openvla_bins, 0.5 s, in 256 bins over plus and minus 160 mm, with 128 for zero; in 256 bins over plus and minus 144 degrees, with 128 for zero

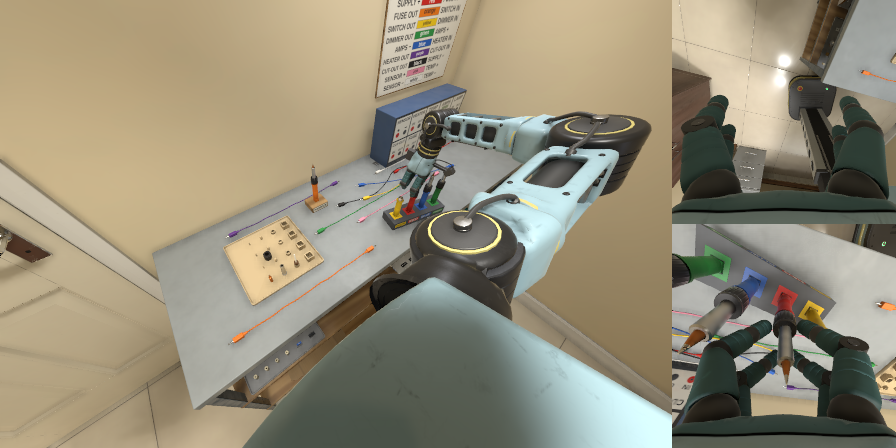R 247 -120 740, -8 60 80, -62 59 -51, 25, tips 19 -20 130, 19 21 131, -19 9 128, -19 -9 128. L -433 248 171, 0 65 76, 62 -60 51, 112, tips 19 66 131, 19 -66 131, -19 -66 131, -19 66 131. Base. Head -52 50. Camera 618, 0 -65 -76

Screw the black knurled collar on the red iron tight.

126 138 120 128 98 93 65 128 128 128 128 126 129 128 134 129 128 122 129 128 128 128 128 128 128 255 128 128 128 128 128 128 128 128 128 128 128 128 128 128 128 128 128
